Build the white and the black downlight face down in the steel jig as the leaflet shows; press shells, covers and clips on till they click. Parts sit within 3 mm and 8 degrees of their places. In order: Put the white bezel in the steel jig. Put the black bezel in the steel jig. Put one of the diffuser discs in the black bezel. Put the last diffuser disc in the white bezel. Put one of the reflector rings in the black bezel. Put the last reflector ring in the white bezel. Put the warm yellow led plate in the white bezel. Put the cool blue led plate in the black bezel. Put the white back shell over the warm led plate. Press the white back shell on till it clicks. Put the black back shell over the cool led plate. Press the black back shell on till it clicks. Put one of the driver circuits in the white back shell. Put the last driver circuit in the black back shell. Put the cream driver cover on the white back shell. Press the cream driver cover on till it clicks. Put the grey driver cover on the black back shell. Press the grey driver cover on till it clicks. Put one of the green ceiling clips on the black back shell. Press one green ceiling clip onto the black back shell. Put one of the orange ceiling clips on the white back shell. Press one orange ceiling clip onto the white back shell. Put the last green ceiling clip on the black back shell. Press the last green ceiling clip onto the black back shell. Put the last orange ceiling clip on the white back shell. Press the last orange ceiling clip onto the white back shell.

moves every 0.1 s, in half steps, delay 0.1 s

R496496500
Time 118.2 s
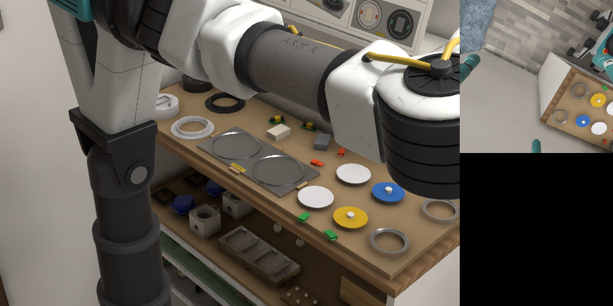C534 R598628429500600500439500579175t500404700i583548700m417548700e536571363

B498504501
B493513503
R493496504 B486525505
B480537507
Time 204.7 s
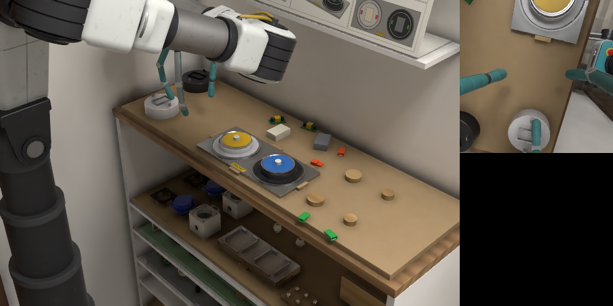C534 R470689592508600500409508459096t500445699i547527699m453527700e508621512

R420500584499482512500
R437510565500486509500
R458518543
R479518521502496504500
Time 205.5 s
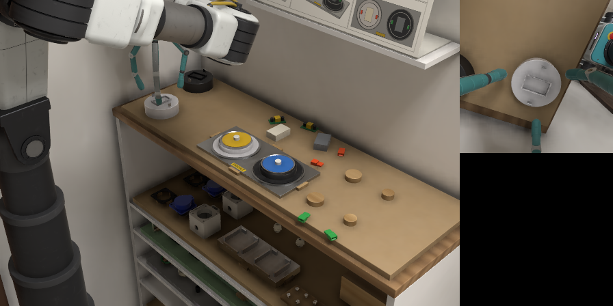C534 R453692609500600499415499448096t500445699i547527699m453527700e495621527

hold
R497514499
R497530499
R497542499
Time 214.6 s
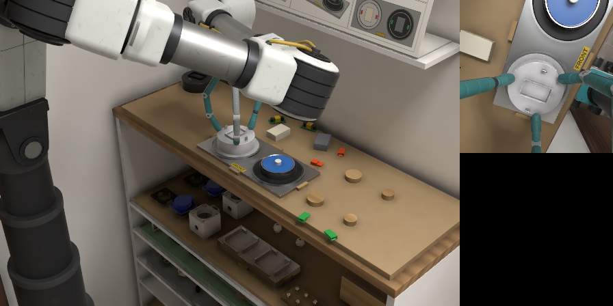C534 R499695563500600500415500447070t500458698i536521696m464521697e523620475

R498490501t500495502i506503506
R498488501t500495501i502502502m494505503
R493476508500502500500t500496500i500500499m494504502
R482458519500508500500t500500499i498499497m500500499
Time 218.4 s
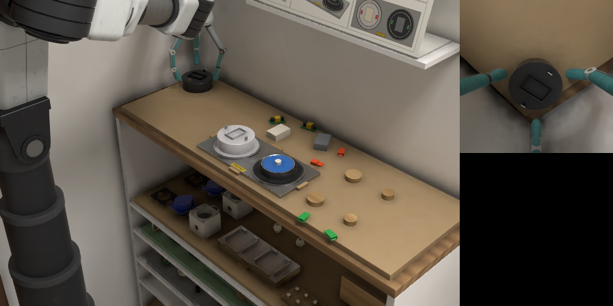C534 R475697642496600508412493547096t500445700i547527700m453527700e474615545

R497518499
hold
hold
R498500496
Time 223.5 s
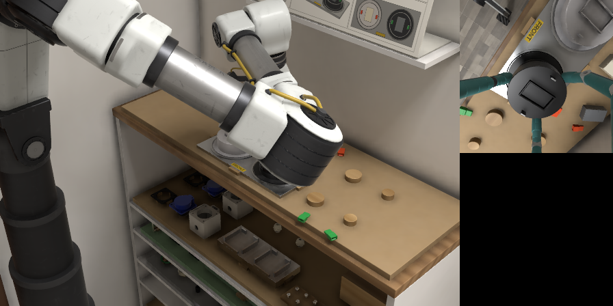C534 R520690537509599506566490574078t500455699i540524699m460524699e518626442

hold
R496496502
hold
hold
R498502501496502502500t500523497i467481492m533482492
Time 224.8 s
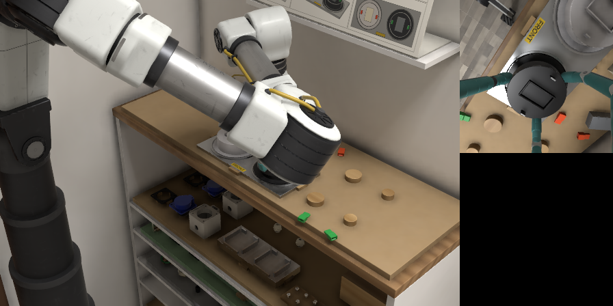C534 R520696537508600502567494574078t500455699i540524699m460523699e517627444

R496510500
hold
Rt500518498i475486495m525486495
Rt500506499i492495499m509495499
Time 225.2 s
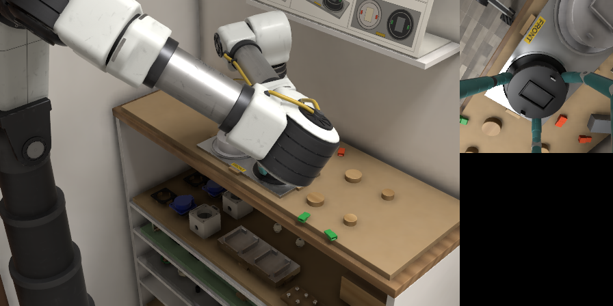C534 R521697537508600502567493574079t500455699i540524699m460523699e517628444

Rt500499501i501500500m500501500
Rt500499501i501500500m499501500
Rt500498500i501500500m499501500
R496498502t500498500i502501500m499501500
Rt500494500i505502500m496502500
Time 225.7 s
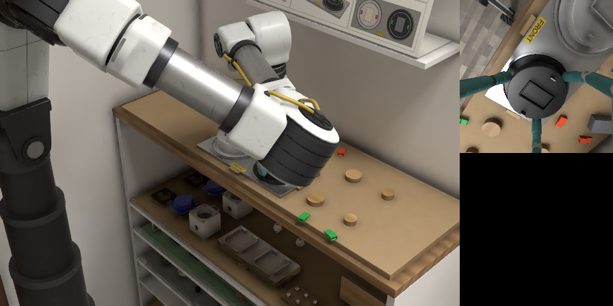C534 R520698537508600502567493574084t500453700i541525699m458525699e517628444

Rm495502500
Rt500497500i502501500m497501500
Ri500499500m500499500
R497494499t500501500
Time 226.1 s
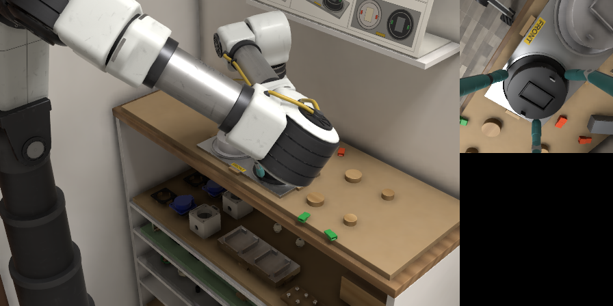C534 R520698537508600502567493574093t500447700i546527699m453527699e517628444

R497474499
R498456501m501500500
R501462502499500507500
R504482505497500517500
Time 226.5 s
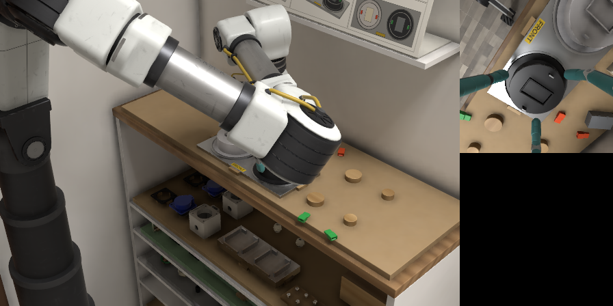C534 R520693537508600502567493574092t500448700i546526699m454526699e517627444

R505496502
hold
R498498501499500503500
Rt500503500i497499500m502499500
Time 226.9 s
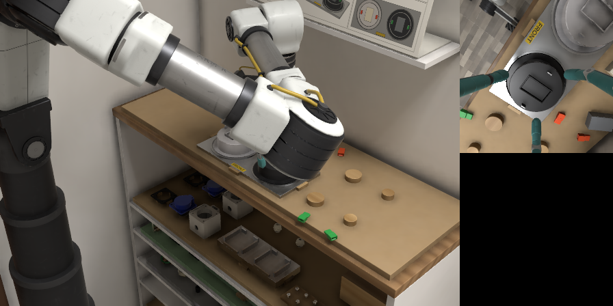C534 R521693537500600500568500574092t500448700i546526699m455526699e519626446

Rt500508500i493496500m507496500
Rt500504500i494497500m505497500
Rt500517497i478487496m522487496
Rt500503500i498499500m502499500
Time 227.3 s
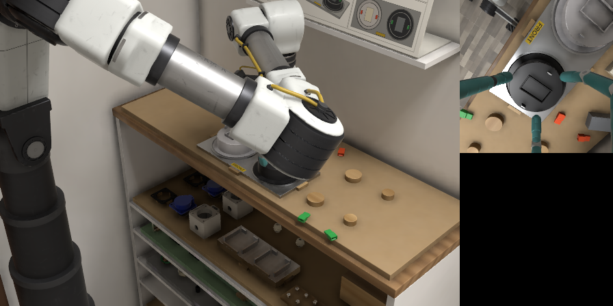C534 R521693537500600500568500574078t500454700i539522699m461523699e519626446

Rt500508499i492495498m509495499
Rt500495500i508505501m493504501
R497506499
R497516499
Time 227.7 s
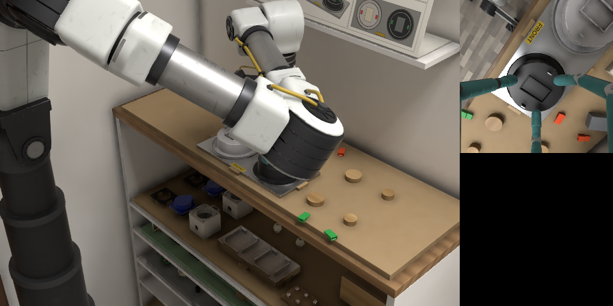C534 R521693537500600500568500574064t500460698i533519698m468519698e519626446

R497522497
R495524498
R493528494m499501500
R493532494
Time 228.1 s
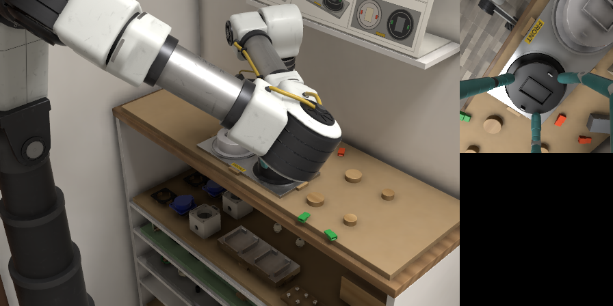C534 R521695537501600500568499574070t500458698i536521698m464520698e518626446

R493532494
hold
Ri500500501m499501502
hold
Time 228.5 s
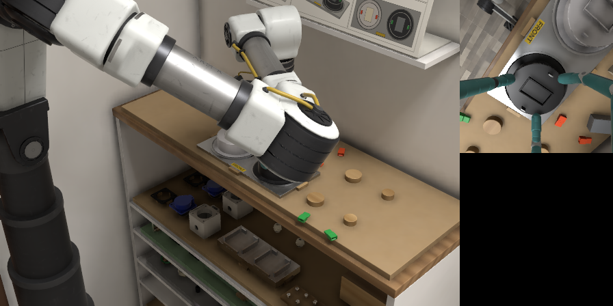C534 R521695537501600501567498574070t500459697i536521697m464521697e518627445

Rt500499501m499501503
hold
R497520497t500495503i504502503m495503505
R497500499t500494503m494503505
R498488501t500493503i505502503m493504504
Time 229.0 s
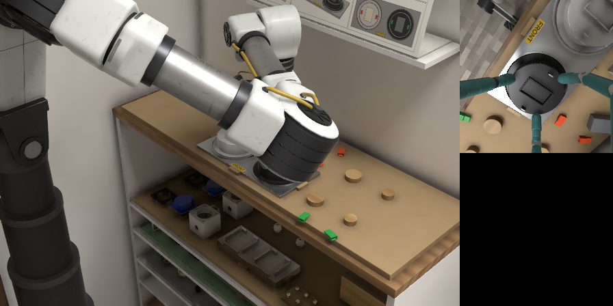C534 R521695537502600500568499574070t500458699i536521699m464521698e518627445

R498486501t500494502i505503502m492504503
R498488501t500500499i501500500
Rt500502499i499499499m501499499
Rt500503499m503498498
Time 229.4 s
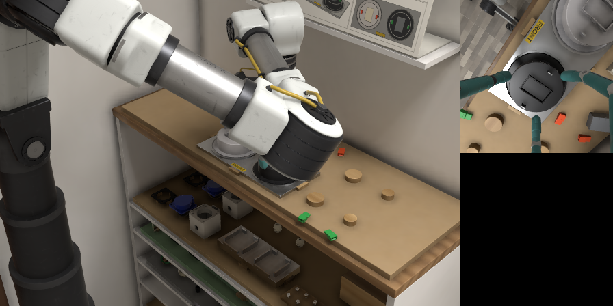C534 R521693537500600500568500574083t500453700i541523701m457525702e518626446

Ri499500499
R496496502
Rm500500499
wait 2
Rt500497500i502501501m498501501
Rt500485502i513507503m487507503
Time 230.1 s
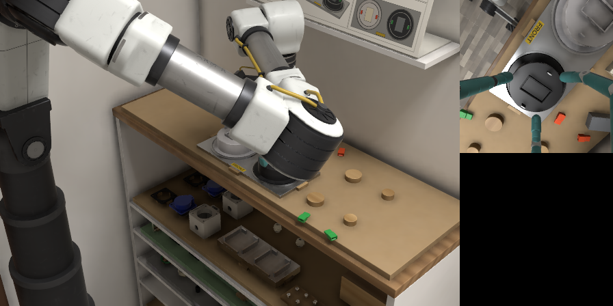C534 R521693537500600500568500574078t500455700i539523700m460523699e518626446

Rt500467503i528516503m472516503
Rt500463500i537521499m464521499
Rt500467497i530517497m471517497
hold
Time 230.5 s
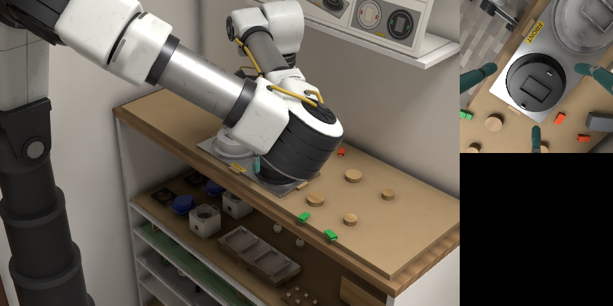C534 R521693537500600500568500574143t500422703i567539703m432539703e518626446

hold
hold
hold
R494476505500498496500
R489458514500496491500
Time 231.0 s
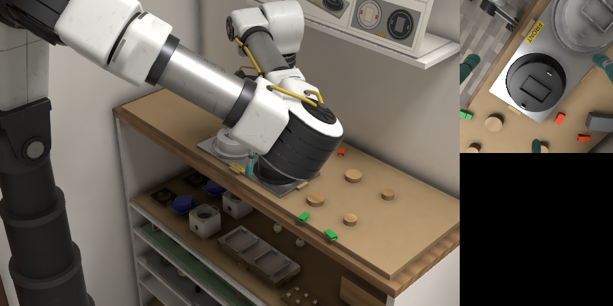C534 R521693537500600500568500574175t500404700i583548700m417548700e518626446

R481456526501492487500
R474470536501490482500t500503500i498499500m502499500
R471486542501486478500t500508500i493496500m507496500
R470494544502486475500t500512500i490495500m510495500
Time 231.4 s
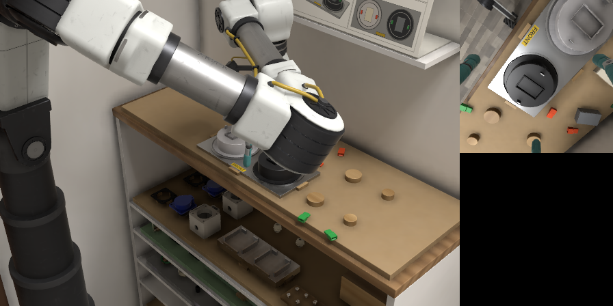C534 R519687541507600501564495576175t500405700i583548700m418547700e519626450

R470496546502486475500t500511500i491495500m509495500e497512543
R472498545502486475500t500511499i491495499m509495499
R476498548501486478500t500511500i491495500m509495500
R481500550501486478500t500512500i491495500m509495500
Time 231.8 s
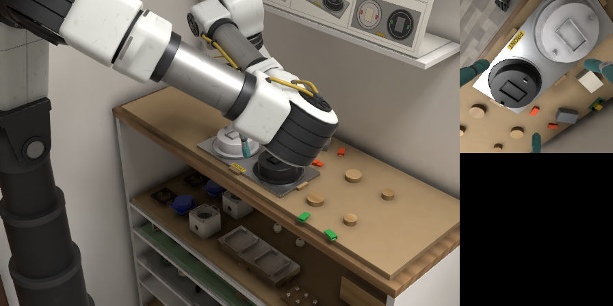C534 R515686549521598503556485581148t500420700i570541700m430540700e519629458

R488500551501488478500t500513500i490494500m510494500
R492500552501488478500t500512500i491494500m510494500
R500500553500490480500t500512500i491494500m510494500
R504498553499490483500t500512500i490494500m510494500
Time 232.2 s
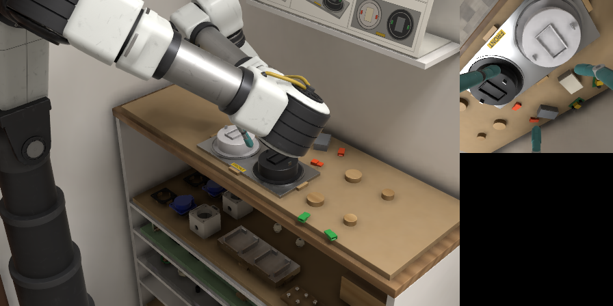C534 R514686557533594505548478585118t500437699i558533700m443533700e517631468

R508498551499492483500t500512500i490495500m510494500
R511500550500492485500t500512500i490495500m510494500
R511500550500492485500t500512500i490494500m510494500
R513498549500492485500t500512500i490494500m510494500
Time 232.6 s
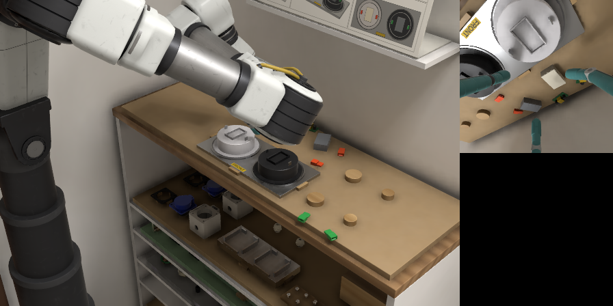C534 R516686567542590507541475588088t500452700i546527700m456526700e516631477

R513498549498494486500t500512500i490494500m510494500
R514498551499494487500t500512500i489494500m511494500e498488540
R514498551501494487500t500512500i489494500m511494500
R513500549501492487500t500511500i489494500m511494500
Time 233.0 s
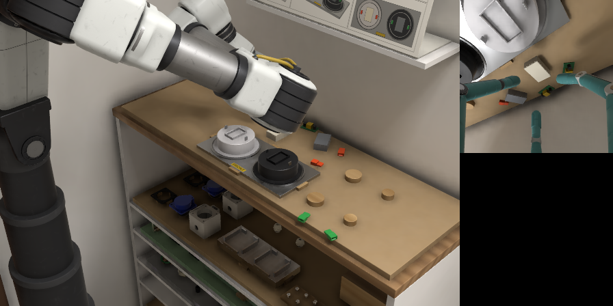C534 R519686575549587508535472589058t500468700i533519700m468518700e515630485

R513500549500492485500t500505500i489494500m510494500
R513500549498492486500t500503500i495497500m505497500
R513506549499494487500m501499500
R512514547499494487500t500507499i494496498m506496498
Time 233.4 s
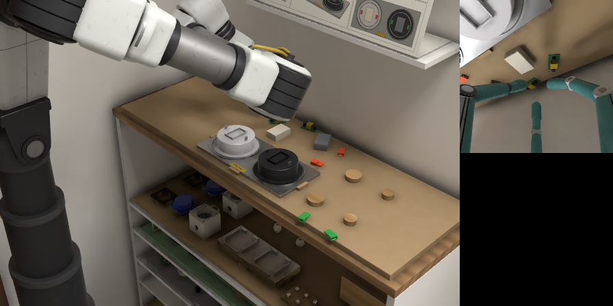C534 R523686584556582509529470591032t500478700i520512700m481511700e513629492

R509526540500494489500t500501500i498499500m501499500
R507534530500494491500t500499500i499499500
R504542518
R502540510500498496500e494508505
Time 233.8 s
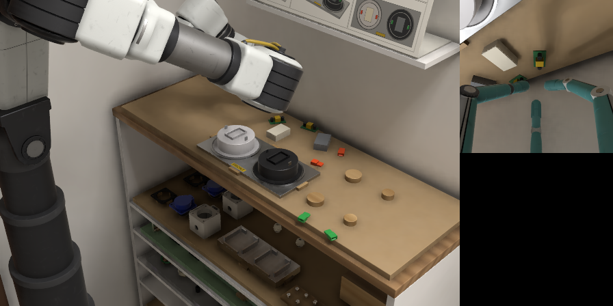C534 R525690591561579511524469592027t500481699i518510699m483510699e510630498

R498530505
hold
hold
R497498499
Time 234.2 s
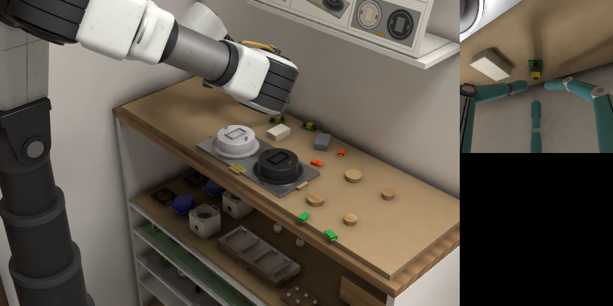C534 R526696593562578511522469592028t500479699i518510699m482510700e509631499

hold
hold
hold
R497508499
R499520498
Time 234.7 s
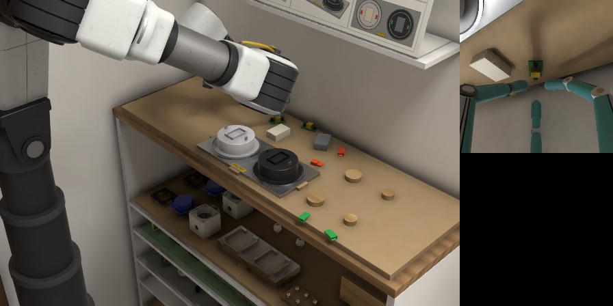C534 R526696593562578511522469592028t500479699i518510699m482510700e509631499

R497528499
R497526499
R496518500
R497510499
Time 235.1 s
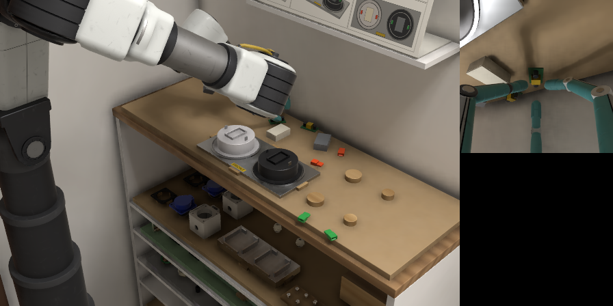C534 R526700593562578511522469592028t500479699i518510699m482510700e508633499

R498504501
R498502501
hold
hold
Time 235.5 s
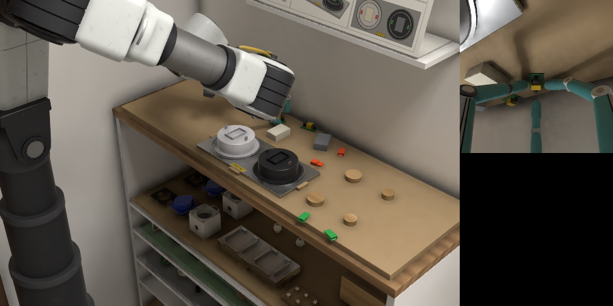C534 R526702593562578511522469592028t500479699i518510699m482510700e508633498

Rt500503500i497499500m503499500
Rt500508500i493496500m508496500
Rt500501500i498499500m502499500
Rt500505499i493496498m507496498
Rt500502500i498499500m502499500
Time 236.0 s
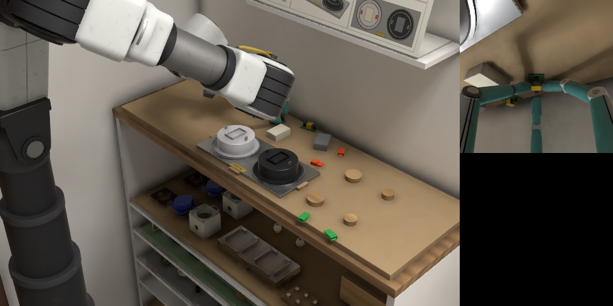C534 R526702593562578511522469592017t500485699i513508700m487507700e508633498

Rt500504500i497498500m504498500
Rt500498501i502500501m503498501
Rt500503499i496497499m503498499
Rt500507497i491494496m507496496
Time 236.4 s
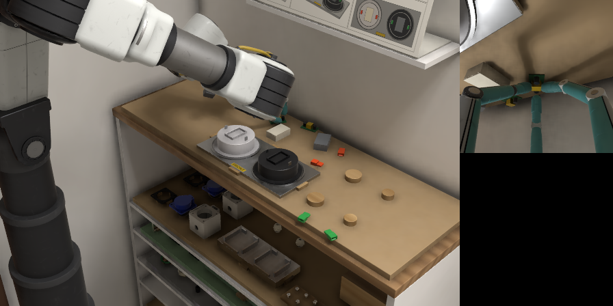C534 R526702593562578511522469592013t500486700i512508700m491505699e508633498

Rt500509497i490494496m507496496
Rt500509497i491493496m506496497
Rt500508498i493491497m503498500
Ri493490497m502499500
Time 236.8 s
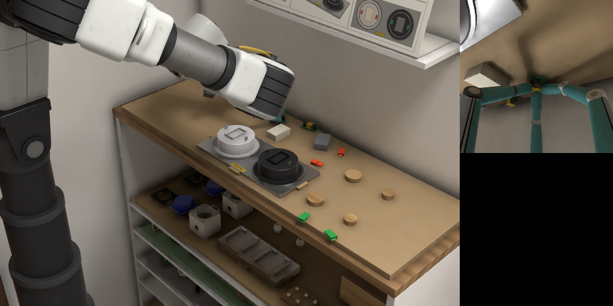C534 R526702593562578511522469592005t500488699i509509699m497502696e508633498

hold
hold
R497470499i493489496
R494442496500498500500
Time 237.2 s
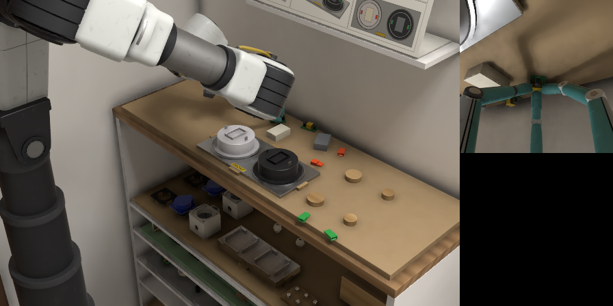C534 R526702593562578511522469592005t500488699i509508699m498501696e508633498

R481416482500490500500e531470475
R465412461499480498500e539468456
R445430437497466497500e544474428
R430456417497456497500t500507498i494489496m502500499e541482407
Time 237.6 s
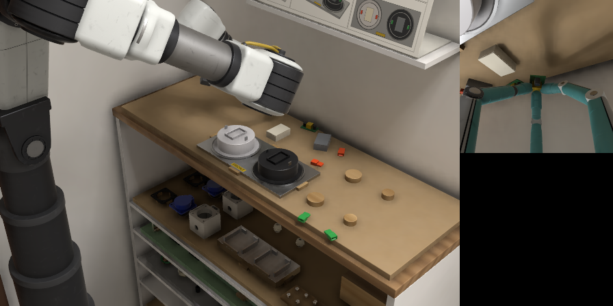C534 R523691590561578515517469593005t500488699i510508699m498501696e512629495

R420482404494448496500e536486394
R417492403494446496500e530486390
R418498405494448496500e524486393
R424500414495452498500i493489496m500501500e519484400
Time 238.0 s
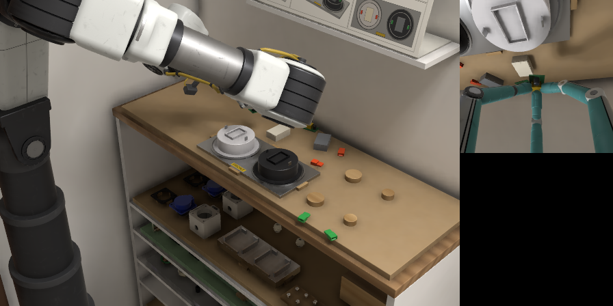C534 R511685576557577530489471595005t500487699i511507699m499501696e519627478

R442510434496464500500
R461518456497476499500
R478518479
Ri492490496m501498499
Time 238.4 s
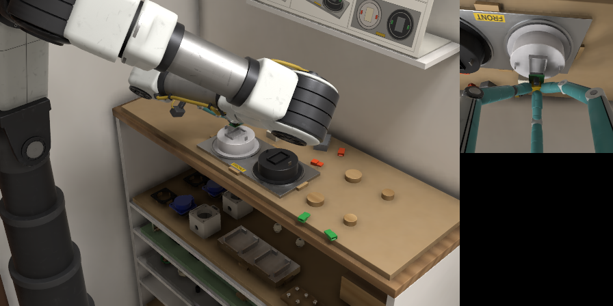C534 R500687564549577541466473590006t500487699i511507699m499502696e521625464

R496502500500498500500
Rm500499500
hold
hold
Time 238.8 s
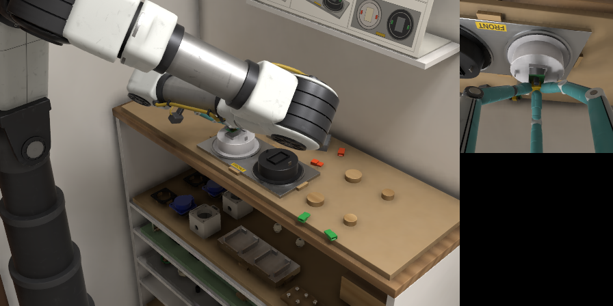C534 R499688563548577542464473589005t500487699i511507699m499501696e520626463

hold
R498502501503506503500
R500508500506510504500
R500514500509512505500
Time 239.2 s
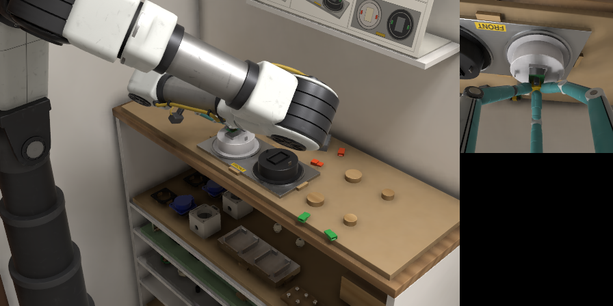C534 R499689563548577542466472590005t500487699i511507699m498501696e520626462

R498516501508508503500
R497514499
R497508499i493489496m501501500
R497504499
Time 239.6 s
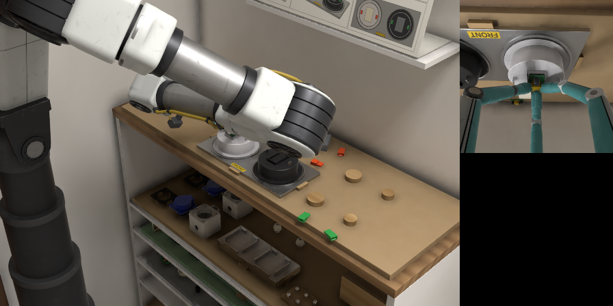C534 R499691563548576543470468590005t500487699i511507699m498501696e519628461

Rt500506498i495492497m501500500
Rt500502499i498497499m500499500
Rt500499500i500501500m499500500
Rt500499500i501501500m498500500
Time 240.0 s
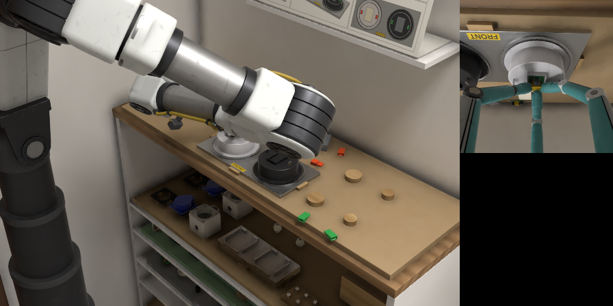C534 R499692563548576543470468590006t500487699i511507699m499502696e519628461

Rt500498500i502501500m497501500
Rt500497500i502500500m497501500
Rt500494500i504501500m493504501
Rt500494500i505502500m491505502
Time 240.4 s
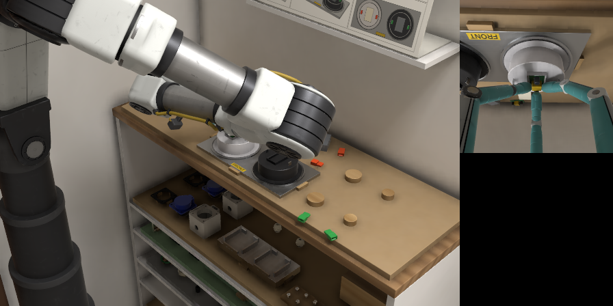C534 R499692563548576543470468590010t500485699i513508699m496503696e519628461

Rt500493501i505502500m491505503
R498500501i502501500m494503502
Rt500493502i500499500m496502501
Ri499499500m498501501
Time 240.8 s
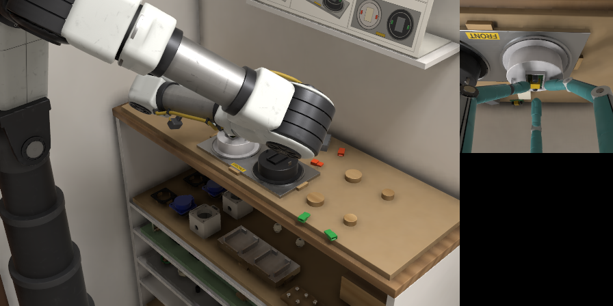C534 R499692563548576543470468590023t500483698i517510699m485508699e519628461

Rt500493502
Rt500493502
hold
Rt500492502
hold
R499494498
R499480498t500492502
R499468498t500492502
R497464499t500503500
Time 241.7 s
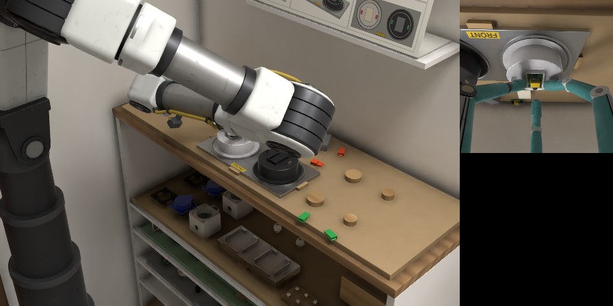C534 R499691563548576543470468590028t500475701i517509699m484509700e519628461

R496470502t500507499e509484500
hold
hold
hold
